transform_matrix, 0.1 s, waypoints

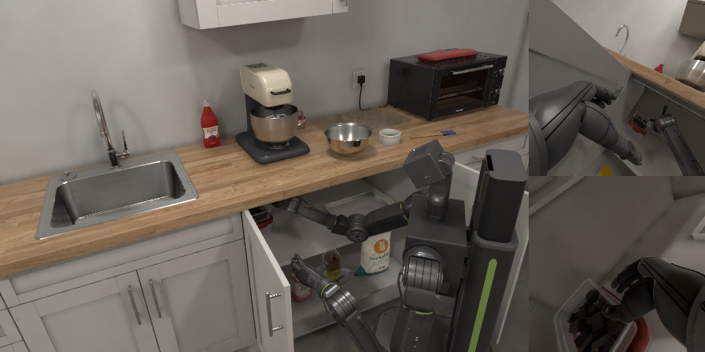R 740 -241 680, 93 -9 -35, -17 -96 -20, 28, tips 13 19 104, 18 60 105, 4 60 106, -11 60 102, -23 62 92. L 407 207 769, 29 -94 -17, -94 -24 -26, 81, tips 13 10 103, 18 -89 104, 3 -89 105, -11 -90 102, -24 -88 86. Camera 99 1156 1595, 38 -81 -45, -92 -39 -7
right matrix: 0.323 -0.169 0.931 0.740 -0.251 -0.964 -0.088 -0.241 0.913 -0.205 -0.354 0.680; gripper: 0.028; thumb: 0.013 0.019 0.104; index: 0.018 0.060 0.105; middle: 0.004 0.060 0.106; ring: -0.011 0.060 0.102; little: -0.023 0.062 0.092
left matrix: -0.206 -0.936 0.286 0.407 -0.237 -0.236 -0.942 0.207 0.949 -0.262 -0.174 0.769; gripper: 0.081; thumb: 0.013 0.010 0.103; index: 0.018 -0.089 0.104; middle: 0.003 -0.089 0.105; ring: -0.011 -0.090 0.102; little: -0.024 -0.088 0.086

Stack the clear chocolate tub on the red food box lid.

right matrix: 0.354 0.021 0.935 0.684 -0.182 -0.979 0.091 -0.191 0.917 -0.202 -0.343 0.652; gripper: 0.027; index: 0.017 0.059 0.105; middle: 0.004 0.059 0.105; ring: -0.011 0.061 0.102
left matrix: -0.207 -0.935 0.287 0.407 -0.239 -0.236 -0.942 0.207 0.949 -0.263 -0.175 0.770
